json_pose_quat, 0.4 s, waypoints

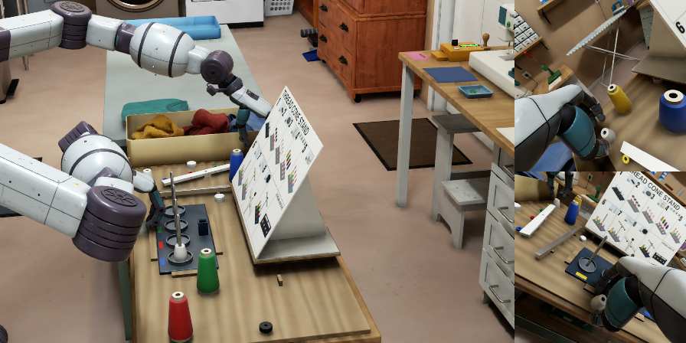R 521 53 44, -1 0 -100, 100 -4 -1, 34, tips 21 31 153, 34 85 155, 9 85 154. L 879 418 78, 0 0 -100, -95 30 0, 39, tips 21 -28 153, 33 -88 155, 9 -88 154. Base. Camera 563 -1747 971, 13 90 -41, 99 -15 -2
{"right": {"position": [0.521, 0.053, 0.044], "rotation": [0.004, -0.721, -0.692, 0.002], "gripper": 0.034, "thumb": [0.021, 0.031, 0.153], "index": [0.034, 0.085, 0.155], "middle": [0.009, 0.085, 0.154]}, "left": {"position": [0.879, 0.418, 0.078], "rotation": [0.001, -0.593, 0.806, -0.002], "gripper": 0.039, "thumb": [0.021, -0.028, 0.153], "index": [0.033, -0.088, 0.155], "middle": [0.009, -0.088, 0.154]}, "base": [0.000, 0.000, 0.000]}

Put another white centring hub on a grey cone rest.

{"right": {"rotation": [0.005, -0.721, -0.693, 0.002], "gripper": 0.024, "thumb": [0.021, 0.035, 0.153], "index": [0.034, 0.079, 0.155], "middle": [0.009, 0.080, 0.154]}, "left": {"index": [0.033, -0.088, 0.154], "middle": [0.009, -0.087, 0.154]}}
